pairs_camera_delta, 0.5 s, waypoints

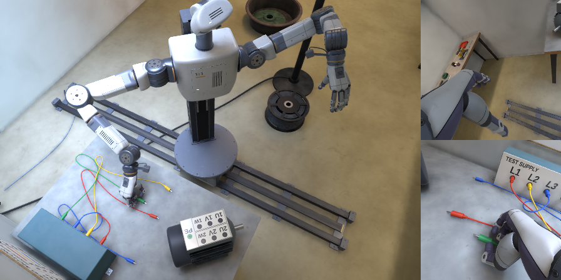R -320 271 1340, 31 64 70, -50 74 -45, 10, tips 18 29 107, 17 65 108, 7 43 74, -10 40 66, -21 39 59. L 457 -165 1162, 1 53 85, -25 -82 51, 96, tips 15 12 123, 21 -106 124, 4 -106 125, -13 -107 122, -28 -104 102. Base. Camera 1289, -1 -53 -85

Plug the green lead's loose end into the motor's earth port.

R: position x=+3 y=+11 z=+13 rotation rx=-0.1 ry=+0.1 rz=+0.1 grip=-1 thumb thumb_x=+0 thumb_y=-1 thumb_z=+0 index index_x=+0 index_y=+0 index_z=+0 middle middle_x=+0 middle_y=+0 middle_z=+0 ring ring_x=+0 ring_y=+0 ring_z=+0 little little_x=+0 little_y=+0 little_z=+0 | L: position x=+0 y=+0 z=+0
